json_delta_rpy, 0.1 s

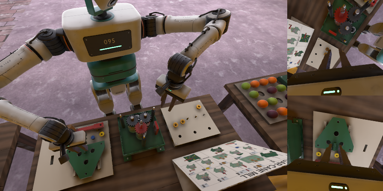R 437 -271 73, 0 0 -100, -10 -100 0, 28. L 429 180 229, 0 0 -100, -84 -55 0, 32. Base. Camera 688 -46 760, -54 22 -81, 35 94 2

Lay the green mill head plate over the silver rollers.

{"left": {"position": {"x": 6.9, "y": 17.2, "z": -13.7}, "rotation": {"roll": -0.1, "pitch": 0.1, "yaw": 1.0}, "grip": 0.32}}
